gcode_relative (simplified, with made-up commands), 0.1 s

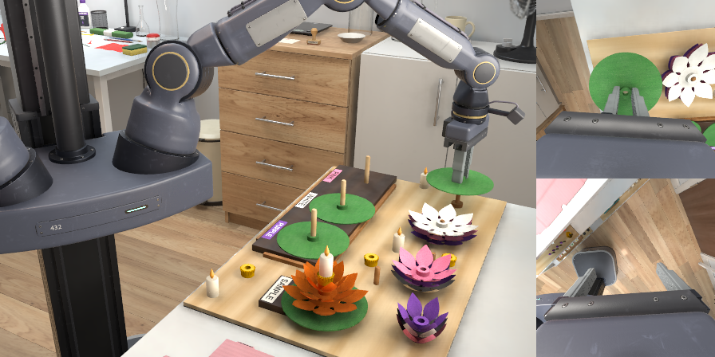R 395 -391 283, 0 0 -100, 0 -100 0, 110. L 328 698 81, 0 0 -100, 38 -92 0, 21. Base. Camera 1106 -193 585, -79 44 -42, 49 87 0

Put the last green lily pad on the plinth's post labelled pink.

T2 G91 G1 X-15.9 Y-11.3 Z8.0 A0.0 B0.0 C0.0 S16.0
